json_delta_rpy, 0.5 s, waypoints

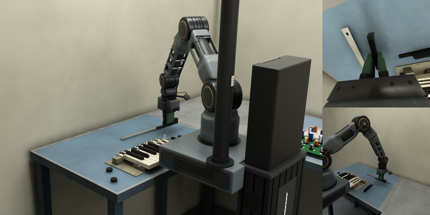R 477 -201 62, 1 -1 -100, -99 11 -1, 11. Base. Camera -786 1279 735, 63 -71 -30, -75 -67 2

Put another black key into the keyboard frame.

{"arm": {"position": {"x": -37.6, "y": 91.8, "z": 33.4}, "rotation": {"roll": -1.7, "pitch": 0.3, "yaw": -32.2}, "grip": 0.00}}
